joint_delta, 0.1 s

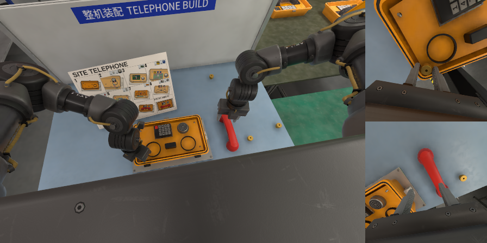R joints 83 38 -116 118 -65 -19 2, 400 -260 932, 0 0 -100, -26 -96 -1, 62. L joints 73 15 -117 123 -72 -30 159, 310 136 894, 0 0 -100, -62 -79 0, 33. Torso joints 884. Base. Camera 112 -10 1559, 44 -8 -90, -17 -99 0

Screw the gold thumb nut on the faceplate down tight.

R501499500500499501501500 L512494483501517502253488 B500500500
